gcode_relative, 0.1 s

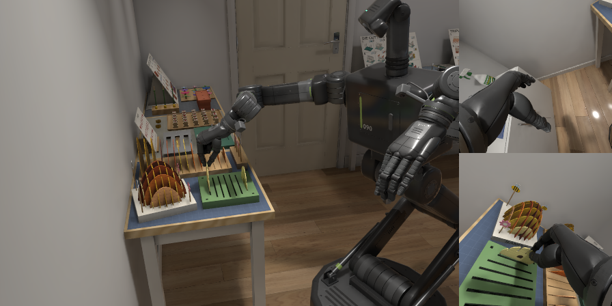R 574 -269 113, 14 -10 -98, 87 -47 17, 0, tips 16 40 124, 17 52 125, 7 45 63, -11 43 56, -22 41 51. L 384 302 230, 0 0 -100, -100 0 0, 96, tips 15 12 123, 21 -106 124, 4 -106 125, -13 -107 122, -28 -104 102. Base. Camera 1027 755 629, -43 -81 -40, -87 49 -5

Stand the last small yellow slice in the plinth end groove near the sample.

T1 G91 G1 X-0.4 Y0.1 Z-0.3
